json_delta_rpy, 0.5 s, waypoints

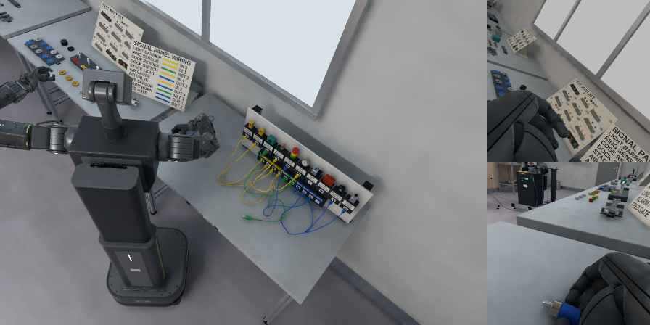R 513 -121 -1, -43 39 -81, 61 79 6, 8, tips 15 22 90, 16 50 92, 5 37 62, -8 33 56, -18 33 50. L 506 401 389, 56 -79 -26, -82 -58 0, 14, tips 14 -21 91, 14 -58 91, 5 -37 62, -8 -33 56, -18 -33 50. Base. Camera -676 -326 1390, 60 -10 -79, -1 -99 13

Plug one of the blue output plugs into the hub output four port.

{"right": {"position": {"x": -1.1, "y": -0.2, "z": -1.9}, "rotation": {"roll": 0.2, "pitch": 0.1, "yaw": 0.1}, "grip": 0.03, "thumb": {"thumb_x": -0.5, "thumb_y": 4.6, "thumb_z": -0.3}, "index": {"index_x": 0.9, "index_y": -7.4, "index_z": -2.4}, "middle": {"middle_x": -0.1, "middle_y": -0.1, "middle_z": 0.7}, "ring": {"ring_x": -0.1, "ring_y": 0.6, "ring_z": -0.2}, "little": {"little_x": 0.8, "little_y": -0.3, "little_z": -0.4}}, "left": {"position": {"x": -0.1, "y": -1.2, "z": 0.4}, "rotation": {"roll": 0.2, "pitch": 0.4, "yaw": 0.2}, "grip": 0.19, "thumb": {"thumb_x": 0.0, "thumb_y": 0.1, "thumb_z": 0.0}, "index": {"index_x": -0.4, "index_y": -1.6, "index_z": -0.1}, "ring": {"ring_x": 0.0, "ring_y": 0.1, "ring_z": 0.0}, "little": {"little_x": 0.4, "little_y": -0.1, "little_z": -0.6}}, "base": {"forward": 0.1, "left": 0.2, "turn_left": 0.1}}
